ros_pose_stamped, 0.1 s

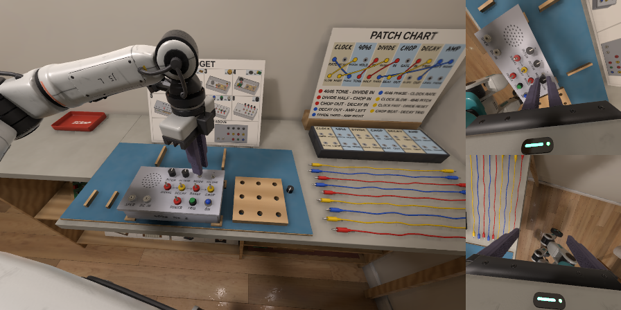R 300 -386 254, 0 0 -100, -94 -33 0, 128. L 417 198 115, 0 -1 -100, 100 -9 0, 18. Base. Camera 148 25 458, 68 21 -70, 30 -95 0
right_pose: {position: {x: 0.3001, y: -0.3858, z: 0.2542}, orientation: {x: -0.815, y: 0.580, z: 0.001, w: 0.001}}
right_gripper: {position: 0.1280}
left_pose: {position: {x: 0.4166, y: 0.1978, z: 0.1152}, orientation: {x: 0.737, y: 0.676, z: -0.003, w: 0.001}}
left_gripper: {position: 0.0176}
base: {forward: 0.0000, left: 0.0000, turn_left: 0.000}

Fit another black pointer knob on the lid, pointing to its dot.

right_pose: {position: {x: 0.3003, y: -0.3860, z: 0.2541}, orientation: {x: -0.815, y: 0.580, z: 0.001, w: 0.000}}
left_pose: {position: {x: 0.4176, y: 0.2013, z: 0.1080}, orientation: {x: 0.739, y: 0.674, z: -0.002, w: 0.001}}
left_gripper: {position: 0.0000}
